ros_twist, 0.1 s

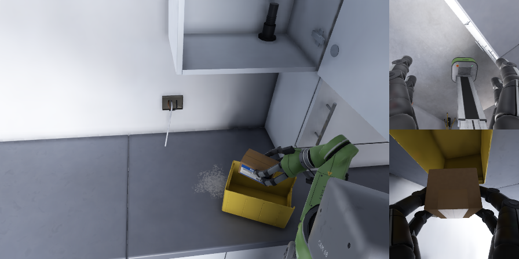R 327 -555 215, 69 -1 -73, -8 99 -8, 63, tips 19 -40 146, 18 39 146, -18 39 146, -18 -40 146. L 682 196 417, 0 0 -100, 0 -100 0, 126, tips 18 74 147, 18 -74 147, -18 -74 147, -18 74 147. Camera 145 158 943, 42 -64 -65, -80 -59 6

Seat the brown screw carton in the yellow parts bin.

right_twist: {linear: {x: -0.039, y: -0.061, z: -0.062}, angular: {x: 0.18, y: 0.09, z: 0.57}}
right_gripper: {position: 0.048}
right_thumb: {thumb_x: 0.000, thumb_y: 0.000, thumb_z: 0.000}
right_index: {index_x: 0.000, index_y: 0.000, index_z: 0.000}
right_middle: {middle_x: 0.000, middle_y: 0.000, middle_z: 0.000}
right_ring: {ring_x: 0.000, ring_y: 0.000, ring_z: 0.000}
left_twist: {linear: {x: -0.001, y: -0.003, z: 0.001}, angular: {x: 0.00, y: 0.00, z: 0.00}}
left_gripper: {position: 0.126}
left_thumb: {thumb_x: 0.000, thumb_y: 0.000, thumb_z: 0.000}
left_index: {index_x: 0.000, index_y: 0.000, index_z: 0.000}
left_middle: {middle_x: 0.000, middle_y: 0.000, middle_z: 0.000}
left_ring: {ring_x: 0.000, ring_y: 0.000, ring_z: 0.000}
